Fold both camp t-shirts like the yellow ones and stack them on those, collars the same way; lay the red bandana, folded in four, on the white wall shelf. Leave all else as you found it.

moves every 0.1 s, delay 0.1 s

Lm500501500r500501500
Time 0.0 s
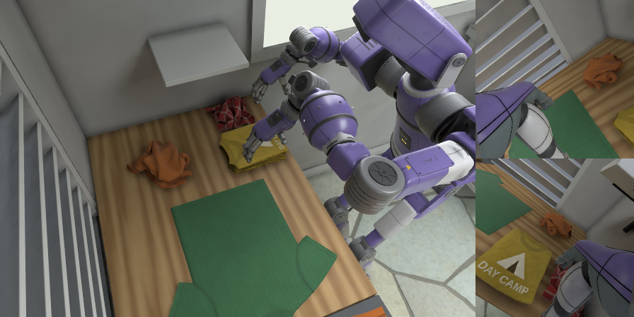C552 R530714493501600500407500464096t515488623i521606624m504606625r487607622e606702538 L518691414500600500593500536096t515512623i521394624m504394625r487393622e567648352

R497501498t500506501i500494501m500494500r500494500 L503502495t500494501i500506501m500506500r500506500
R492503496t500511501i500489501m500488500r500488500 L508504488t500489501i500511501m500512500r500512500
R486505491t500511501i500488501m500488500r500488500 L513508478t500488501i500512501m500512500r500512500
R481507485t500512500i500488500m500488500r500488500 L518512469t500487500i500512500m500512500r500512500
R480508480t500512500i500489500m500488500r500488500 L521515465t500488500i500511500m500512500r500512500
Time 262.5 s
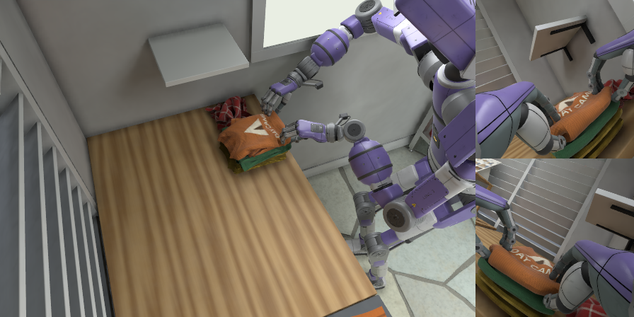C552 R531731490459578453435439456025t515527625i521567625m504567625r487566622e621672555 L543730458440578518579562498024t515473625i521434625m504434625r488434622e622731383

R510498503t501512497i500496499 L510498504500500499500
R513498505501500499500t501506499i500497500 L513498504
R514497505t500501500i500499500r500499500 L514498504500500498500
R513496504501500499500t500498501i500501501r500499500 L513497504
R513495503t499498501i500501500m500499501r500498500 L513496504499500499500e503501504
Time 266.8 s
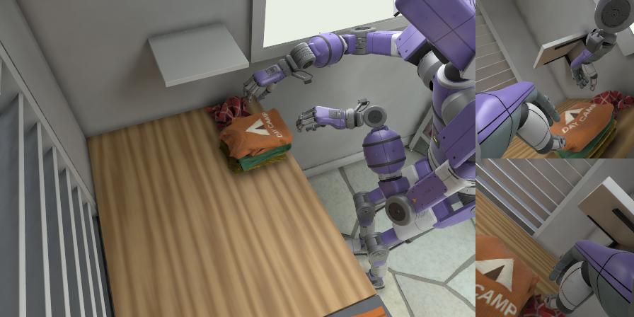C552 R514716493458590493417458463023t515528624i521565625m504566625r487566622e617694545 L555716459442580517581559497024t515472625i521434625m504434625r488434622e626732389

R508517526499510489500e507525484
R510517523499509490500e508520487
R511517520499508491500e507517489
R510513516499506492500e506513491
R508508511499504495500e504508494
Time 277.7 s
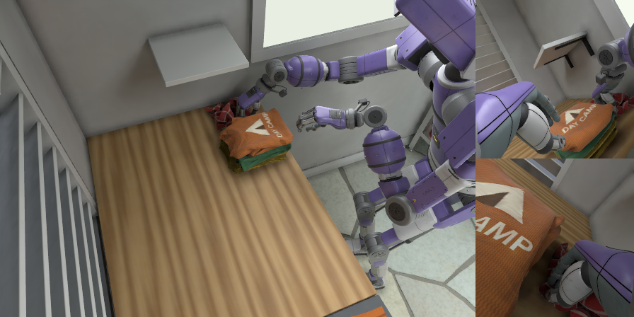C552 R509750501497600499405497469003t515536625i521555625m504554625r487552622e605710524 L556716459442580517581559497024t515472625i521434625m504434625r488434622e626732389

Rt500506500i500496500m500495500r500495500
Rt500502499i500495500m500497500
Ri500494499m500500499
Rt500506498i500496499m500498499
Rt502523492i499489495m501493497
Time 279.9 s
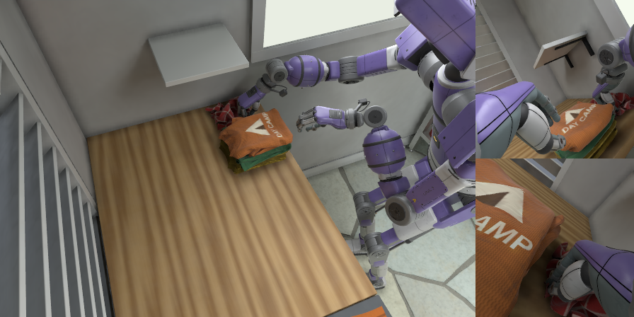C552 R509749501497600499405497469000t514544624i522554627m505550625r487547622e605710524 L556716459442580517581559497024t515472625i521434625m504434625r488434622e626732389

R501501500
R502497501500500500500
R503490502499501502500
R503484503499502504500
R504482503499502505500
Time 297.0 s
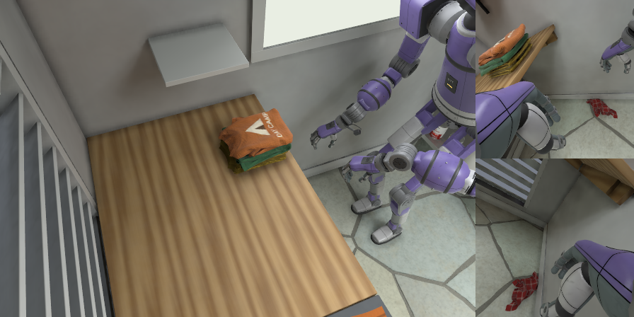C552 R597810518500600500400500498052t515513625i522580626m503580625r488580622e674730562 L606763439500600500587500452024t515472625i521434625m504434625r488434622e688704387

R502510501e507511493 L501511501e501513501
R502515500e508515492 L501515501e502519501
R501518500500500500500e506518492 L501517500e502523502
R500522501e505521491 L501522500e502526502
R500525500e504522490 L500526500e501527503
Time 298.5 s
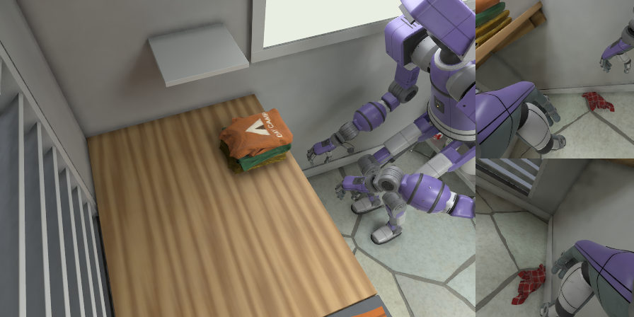C552 R597841518501600500400501498052t515513625i522580626m503580625r488580622e679758552 L606794440501600500587500452024t515472625i521434625m504434625r488434622e690737389

R500520500e501518496 L500520500e500522501
R500520500e501519496 L500521500e500522501
R499520500e501519495 L500520500e500521500
R499520500e501519495 L500520500e500522500
R500521500e501520495 L499521500e500523500
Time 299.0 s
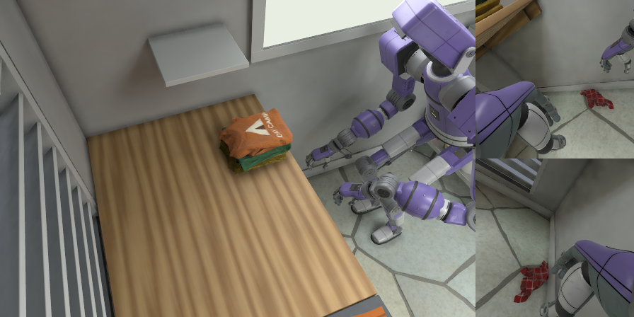C552 R597852518501600500400501498052t515513625i522580626m503580625r488580622e680768549 L607805440501600500587500452024t515472625i521434625m504434625r488434622e691748389

R500521500e501520495 L499521500e500523501
R500522500e501520495 L499521500e500523501
R500520499e501519495 L500520500e500523500
R500519499e501519495 L500520500e500522500
R499519500e502519495 L500519499e500522499
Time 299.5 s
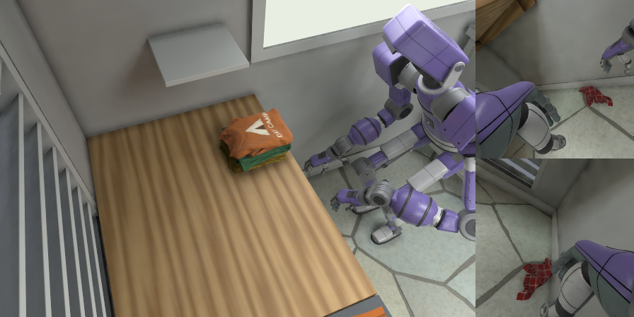C552 R597864518501600500400501498052t515513625i522580626m503580625r488580622e681781546 L606817440501600500587500451024t515472625i521434625m504434625r488434622e691763389

R499519500e502520495 L500518500e500523499
R499515500e503519496 L500515500e500522499
R500511500e504515496 L500512500e500519499
R500507500500500501500e503509496 L499507500e500512500
R499503500e502503496 L500502500e501505501
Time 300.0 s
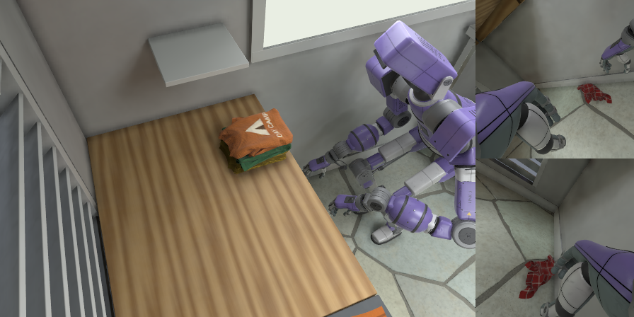C552 R597872518501600500400501498052t515513625i522580626m503580625r488580622e682789544 L606825439500600500587500452024t515472625i521434625m504434625r488434622e690773389

L500500500
R500500500
hold
hold
B502500500
B510498500
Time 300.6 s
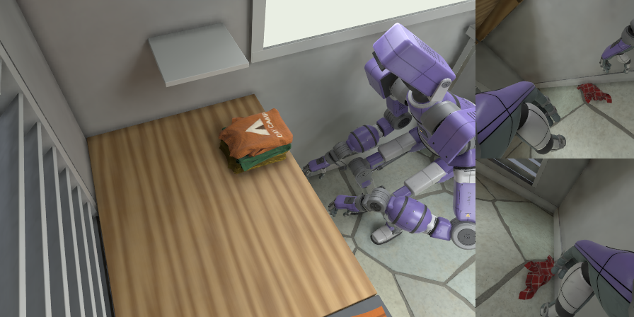C552 R597873518500600500400500498052t515513625i522580626m503580625r488580622e682789543 L606825439501600500587500451024t515472625i521434625m504434625r488434622e691774389

B524494500
L499501500500500500500 B539491500
B549488501
B553488501
R500501500 B549489501
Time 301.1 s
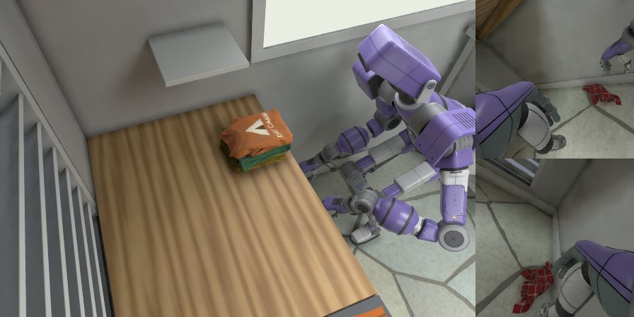C552 R581873516500600500400500498052t515513625i522580626m503580625r488580622e667789541 L591825437500600500588500452024t515472625i521434625m504434625r488434622e676774387

L500501500 B537491500
B523494500
B508498500
hold
hold
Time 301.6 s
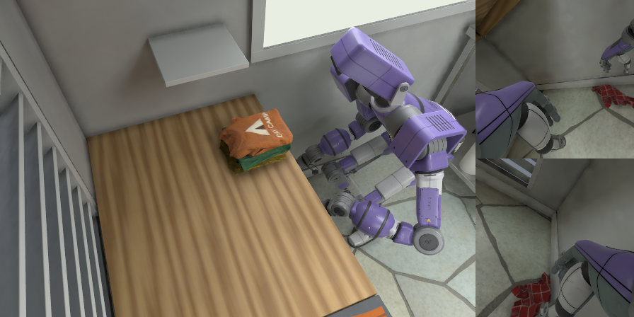C552 R563873513500600500400500498052t515513625i522580626m503580625r488580622e649790539 L573826435500600500588500452024t515472625i521434625m504434625r488434622e658774385

hold
hold
hold
R500501500 L500501500
R500505500e497504507 L500505500e500506501
R501511500e495510514 L500511500e500513501
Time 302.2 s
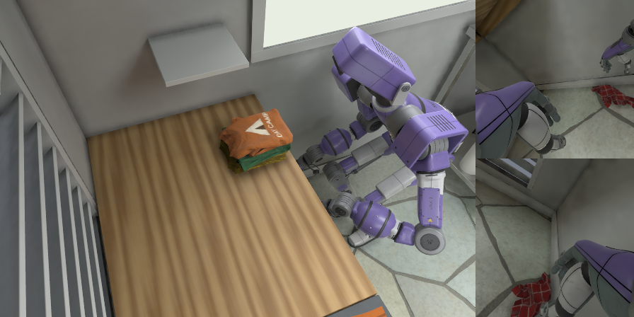C552 R564873513500600500400500498052t515513625i522580626m503580625r488580622e650790539 L574826435500600500588500452024t515472625i521434625m504434625r488434622e658774385

R501517501e494516516 L500517500e500520501
R501522500500500499500e492520515 L501522500e500525501
R500525500e491521513 L500526500500500499500e500526501
R500526500e491521512 L500527500e500526501
R500523500e493520510 L500523500500500500500e500524500
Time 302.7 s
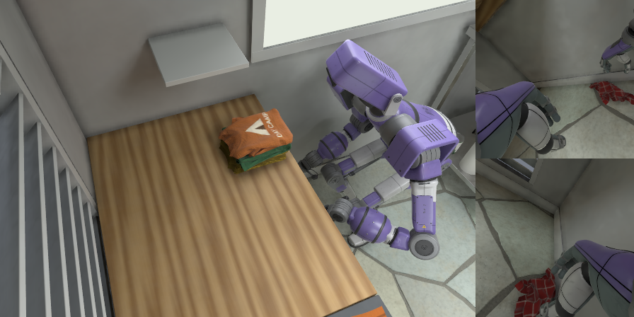C552 R564885513501600500400501498052t515513625i522580626m503580625r488580622e646798546 L574838435501600500588499452024t515472625i521434625m504434625r488434622e658785385

R500521500e494520509 L500521500e500523499
R499520500e494519509 L500520500e499522498
R499520499e493519509 L500520500e499522499
R499518500e494518508 L500518500e500521499
R500519500e494518508 L500519500e500521499
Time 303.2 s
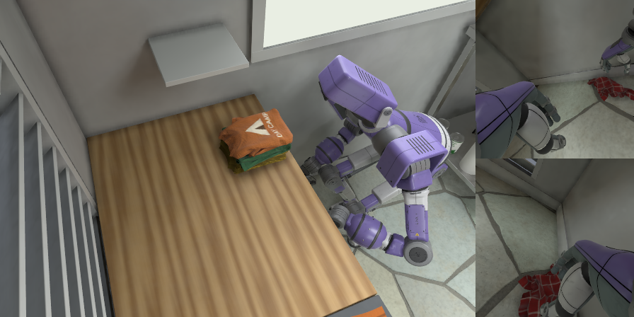C552 R564896513501600500400501498052t515513625i522580626m503580625r488580622e642809551 L574849435501600500588499452024t515472625i521434625m504434625r488434622e658798385

R500518500e494517508 L500518499e500520499
R500519499e495517505 L500519500e500520499
R499519500e497517502 L499518500e500519500
R499519500500500501500e497516501 L499519500e500519500
R499519500e495516502 L499519500500500501500e501518501
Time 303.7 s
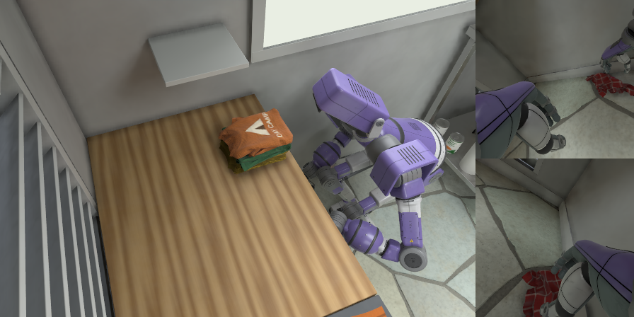C552 R564907513501600500400501498052t515513625i522580626m503580625r488580622e639818554 L573859435501600500588499452024t515472625i521434625m504434625r488434622e658809385

R500519499e495515501 L500519500e502517501
R500517499e497514500 L501517500e501515501
R500513500e499510499 L500513500e501512501
R500507501 L500507500e501506502
hold
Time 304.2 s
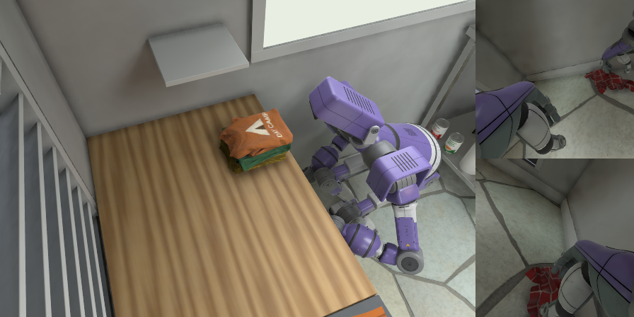C552 R564915513500600500400500498052t515513625i522580626m503580625r488580622e637826554 L573868435500600500588500452024t515472625i521434625m504434625r488434622e659818385

hold
hold
hold
Re494500507
Re486499515
R500500500e481498520
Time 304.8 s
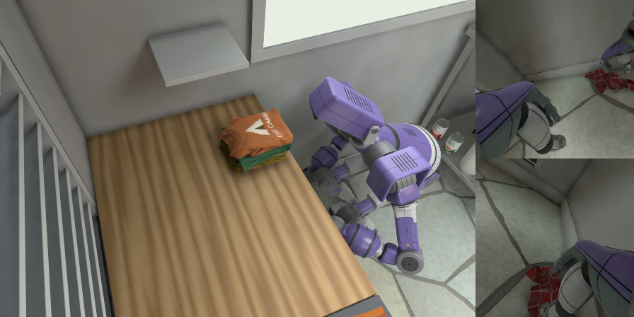C552 R564915513500600500400500498052t515513625i522580626m503580625r488580622e635826557 L573868435500600500588500452024t515472625i521434625m504434625r488434622e659818386

R501501500t500501500i499498500m501498500r500498500e479498519
R502505501499498500500t500505500i499495500m501495500r500495500e485498514
R504510504499496500500i500495500m500495500r500495500
R505516506500495500500t500505500i500495500m500495500r500495500
R507522507500494500500i500498500m500499500
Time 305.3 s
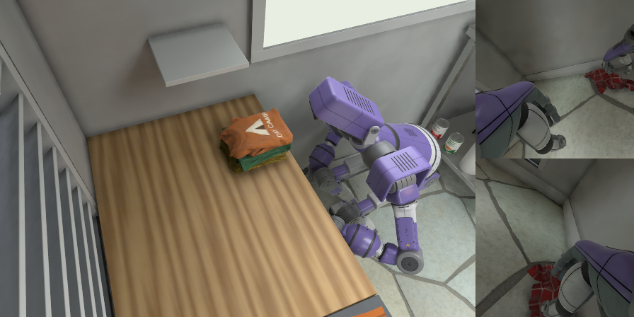C552 R565918514500600500400500495043t515517625i521576626m504576625r488576622e629825563 L573868435500600500588500452024t515472625i521434625m504434625r488434622e659818386

R507525507500493500500t501512498i500493499m500497499
R507525507500492500500t500501500i500499500m500499500
R507525507500493500500t500499500
R506525506500494500500
R505526505500494500500e496508485
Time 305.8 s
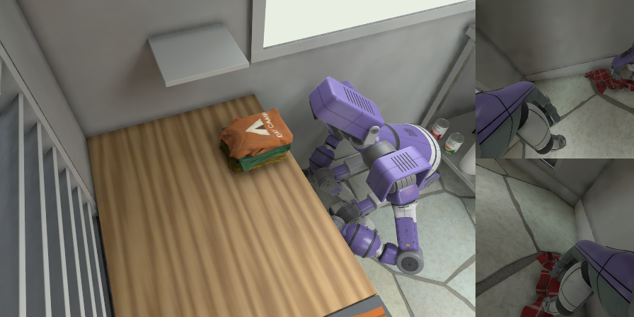C552 R569932518500600500402500482036t515521624i521573626m504573625r488573622e628828559 L573868435500600500588500452024t515472625i521434625m504434625r488434622e659818385

R504527505500495500500e494509482
R503526504500496500500e492510480
R504527502500497499500e485510482
R503523501e479509488
R501517500
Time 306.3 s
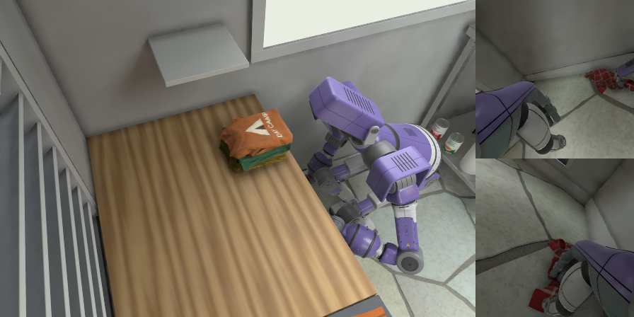C552 R571946520500600500403500474037t515521624i521573626m504573625r488573622e623833550 L573868435500600500588500452024t515472625i521434625m504434625r488434622e659818385

R499509501
hold
hold
R500500500
hold
hold
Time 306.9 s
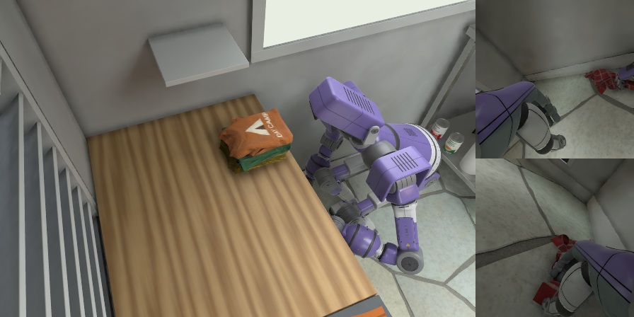C552 R571950520500600500403500474037t515521624i521573626m504573625r488573622e617834548 L573868435500600500588500452024t515472625i521434625m504434625r488434622e659818386

hold
R499501500
R499502501
R499502502
R499503502
Ri500501500
Ri500502500
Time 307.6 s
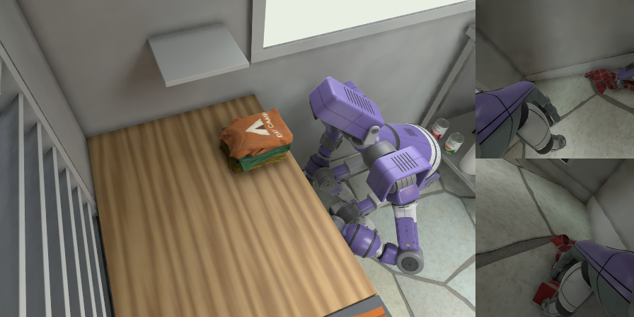C552 R570950520500600499403500474037t515519624i521572625m504572625r488573622e616834548 L574868435500600500588500452024t515472625i521434625m504434625r488434622e659818385

hold
Rt499502500
Rm499502501
Ri500503500
Rt499503500i500501501m500500501r500498500
Rt499505500i500497501m500496501r500495500
Ri500496500r500495500
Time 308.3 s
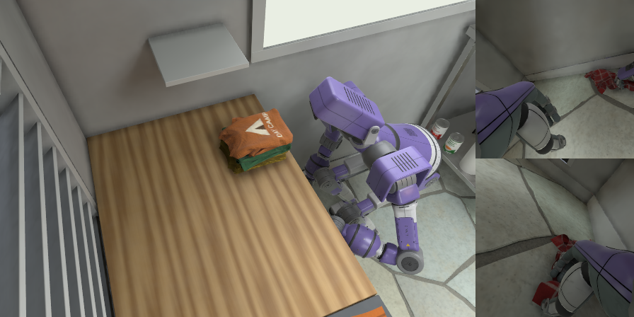C552 R570950520500600499403500474037t516519624i521572625m504572625r488572622e616834548 L574868435500600500588500452024t515472625i521434625m504434625r488434622e659818386

Rt499506500i500494500m500495500r500495500
Rt500501500i500494500m500495500r500495500
Ri500495500m500495500r500495500
Ri500493500m500495500r500495500
Ri500493500m500495500r500495500
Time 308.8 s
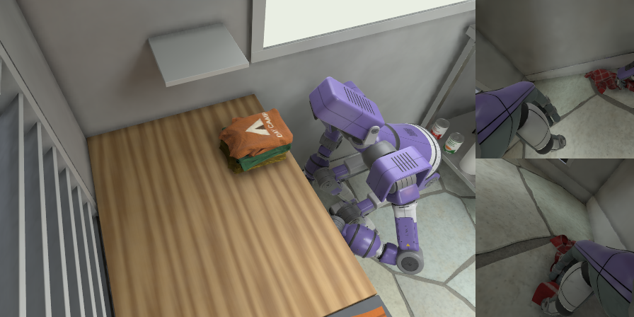C552 R569950520500600499403500474031t516520625i521567626m504565626r488564622e616834548 L573868435500600500588500452024t515472625i521434625m504434625r488434622e659818386

Ri500498500m500494500r500495500
Ri499499499m500494500r500495500
Rm500494500r500495500
Rm500494500r500494500
Rm500494500r500494500
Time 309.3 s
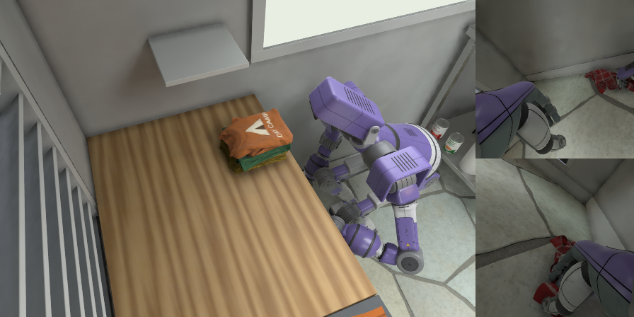C552 R569950520499600500403499474024t516521625i521565626m504556626r488555622e615834548 L574868435500600500588500452024t515472625i521434625m504434625r488434622e659818386

R503503501m500494500r500494500
Rt500508499i500496499m500499499r500500499
Rt500515497i500492498m500498498
Rt501521495i500489497m500497498r500502500
hold
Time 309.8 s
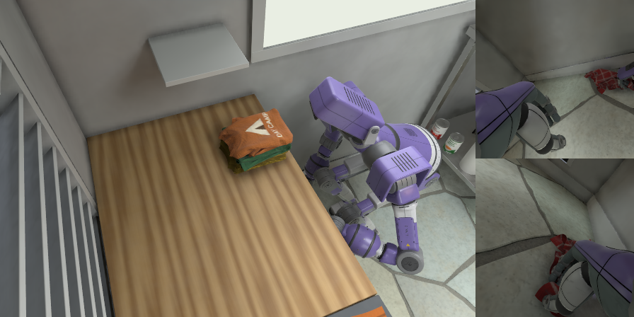C552 R570950521500600500403500474006t516533622i521557624m504551624r488553621e616834548 L574868435500600500588500452024t515472625i521434625m504434625r488434622e659818386

Rt501511497i500494498m500496499r500498500
Rt500506499r500498500
Ri500496499m500497499
Rt500506498i500495499m500496499r500498500
R500501500t500506498i499494499r500498500
Rt500507498m501496499r500498500
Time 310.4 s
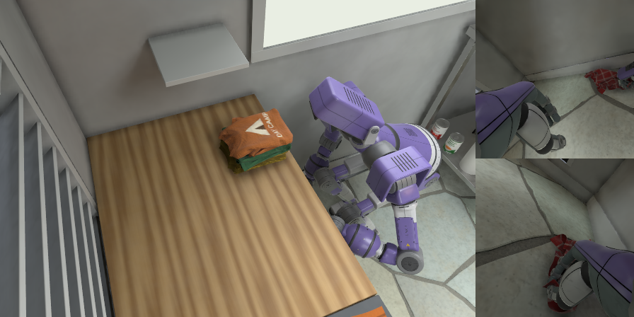C552 R570950520500600500403500474000t517540621i521554623m504548624r488550621e615835548 L573868435500600500588500452024t515472625i521434625m504434625r488434622e659818386

R501501500i499494498m501496499r500498500
Rt500509497i500494498m501496499
R501501500m500495499
Rr500499500
Rt500510497i500493498
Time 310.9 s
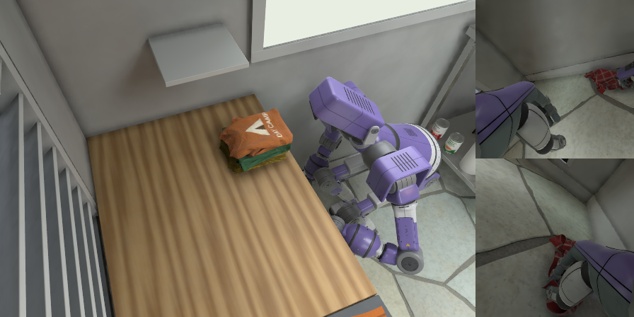C552 R569950520500600500403500474000t517539622i521553624m504545624r488547621e615835548 L573868435500600500588500452024t515472625i521434625m504434625r488434622e659818386

hold
Rt500511497
Rt500512496i499493497m501496498
hold
Ri499492497
R501499499
R500495499500501499500
R498489498500502500500
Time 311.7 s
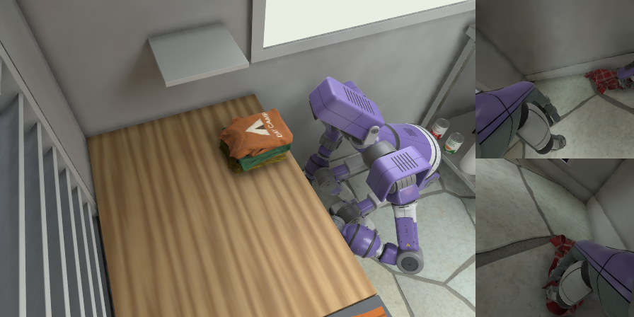C552 R570950520500600500403500474000t517539623i521552625m504546625r488547621e616834548 L573868435500600500588500452024t515472625i521434625m504434625r488434622e659818386

R496484498500503501500
R494482499500504501500e522496500
R494482499500504500500e512495509
R494482498500504500500e504494515
R495483498500504500500e501494516
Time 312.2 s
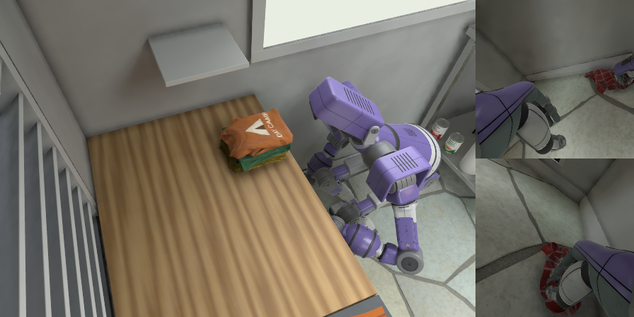C552 R567941519500600500402500481000t517539623i521552625m504546625r488547621e626832549 L573868435500600500588500452024t515472625i521434625m504434625r488434622e659818385

R495483498500504500500e500494515
R496483497500505500500e500495512
R496487497500504500500
R497490498500503500500
R499494498
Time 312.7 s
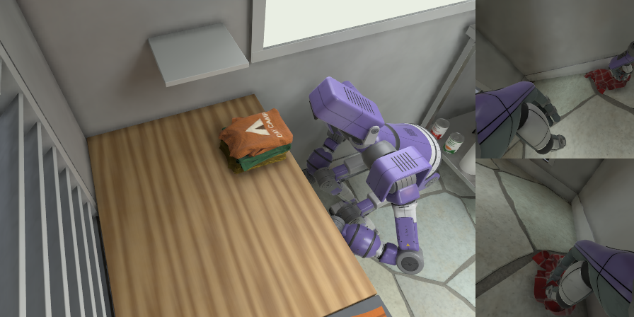C552 R565933518500600500401500488000t517539623i521552625m504546625r488547621e626830556 L573868435500600500588500452024t515472625i521434625m504434625r488434622e659818386

hold
hold
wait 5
R500498499500501500500 L504502501
R500495497 L508505503
R500492496500502500500 L512508505
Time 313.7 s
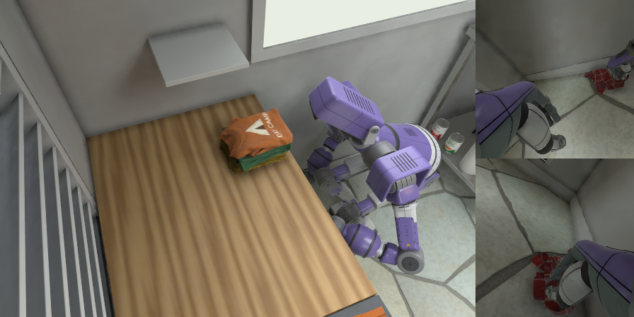C552 R565931517500600500401500490000t517539623i521552625m504546625r488547621e626829557 L575869435500600500588500452024t515472625i521434625m504434625r488434622e660818386

R499490494500503500500 L514510505
R499489494500503500500 L517512506
R500489494500503500500 L517512506
R500488494500503500500 L517511506
R500489494500502500500 L515511506
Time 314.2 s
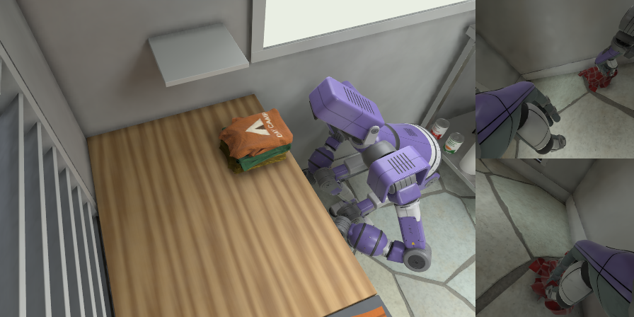C552 R564925514500600500400500495000t517539623i521552625m504546625r488547621e628828557 L583874438500600500588500452024t515472625i521434625m504434625r488434622e666817388

R499491494500502500500 L513509505
R499493496500502500500 L510506504
L505503502
hold
hold
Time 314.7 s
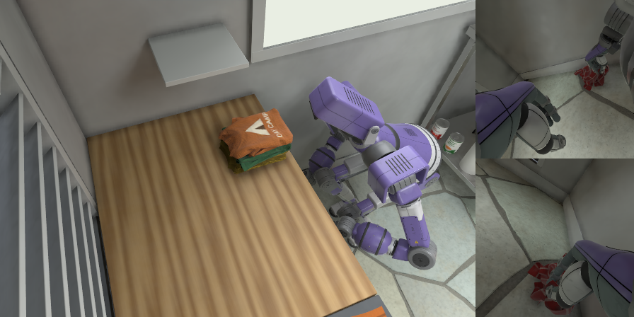C552 R564922512500600500400500498000t517539623i521552625m504546625r488547621e630828557 L588878440500600500588500452024t515472625i521434625m504434625r488434622e671816389

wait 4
L501501499
hold
L500500500
hold
hold
R500499500 L500499500
R500496500e504498497 L500496500e500498500
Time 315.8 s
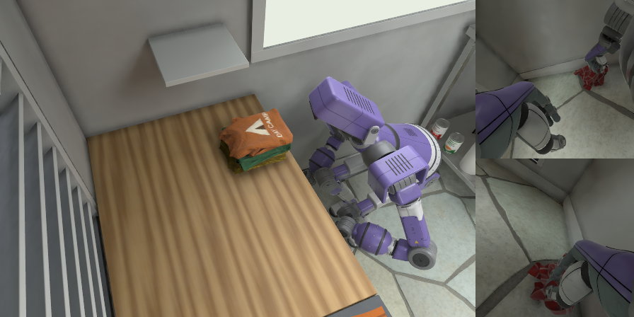C552 R564922512500600500400500498000t517539623i521552625m504546625r488547621e630828557 L588878440500600500588500452024t515472625i521434625m504434625r488434622e671816389

R501492500e508495495 L500493500e501496501
R501489500e509493495 L501489500e501493501
R500486500e508490496 L501486500e501490500
R499483499e507488496 L500483500e500488500
R499479500e508485497 L499479500e500486500
